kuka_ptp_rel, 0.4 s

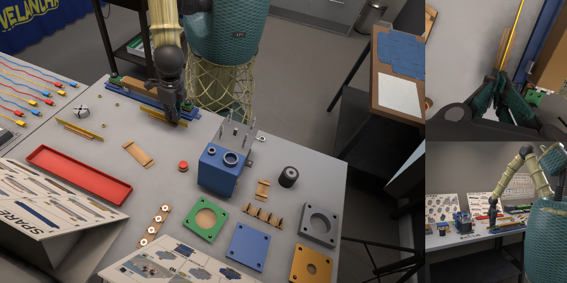R joints 153 13 -7 123 -16 -30 127, 599 -340 41, 0 0 -100, -83 56 0, 2. Torso joints 550. Base. Camera 1212 -364 668, -60 18 -78, 19 98 8

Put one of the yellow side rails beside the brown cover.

PTP_REL {A1 7.28, A2 0.90, A3 -2.06, A4 2.47, A5 -0.83, A6 -4.45, A7 -1.12}
GRIP(0.2)
